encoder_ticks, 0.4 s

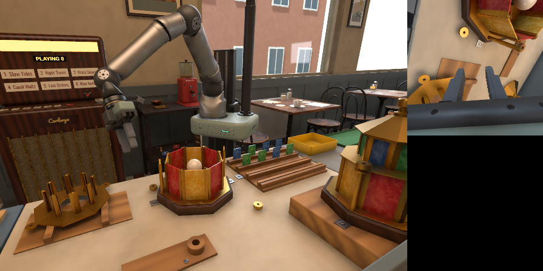R joints -11 42 -30 93 64 62 -43, 643 14 137, 22 51 -83, 7 84 54, 32. Torso joints 535. Base. Camera 1059 485 362, -84 -45 -32, -46 89 -2
1928,2529,1706,3101,2780,2753,1560,32,535,0,0,2048

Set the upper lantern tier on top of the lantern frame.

2146,2648,1827,2917,2845,2872,1027,32,535,0,0,2048
